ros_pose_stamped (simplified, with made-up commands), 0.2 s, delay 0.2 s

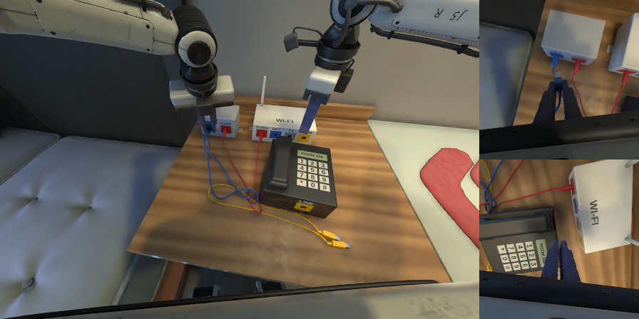R 493 -211 133, 6 -3 -100, 83 -55 6, 5. L 542 58 107, 34 5 -94, 15 -99 0, 14. Base. Head -4 50. Camera 147 -5 423, 64 -5 -77, -7 -100 0
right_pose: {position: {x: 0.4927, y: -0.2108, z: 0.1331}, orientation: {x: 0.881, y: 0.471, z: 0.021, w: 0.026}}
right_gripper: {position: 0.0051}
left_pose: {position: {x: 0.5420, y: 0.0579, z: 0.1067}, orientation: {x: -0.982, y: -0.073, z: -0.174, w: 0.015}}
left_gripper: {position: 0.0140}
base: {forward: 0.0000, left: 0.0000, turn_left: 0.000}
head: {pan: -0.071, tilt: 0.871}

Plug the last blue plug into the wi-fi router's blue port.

right_pose: {position: {x: 0.5090, y: -0.2305, z: 0.1322}, orientation: {x: 0.990, y: 0.141, z: 0.008, w: 0.005}}
right_gripper: {position: 0.0695}
left_pose: {position: {x: 0.5420, y: 0.0579, z: 0.1066}, orientation: {x: -0.982, y: -0.073, z: -0.174, w: 0.015}}
left_gripper: {position: 0.0000}
base: {forward: -0.0001, left: 0.0002, turn_left: 0.000}
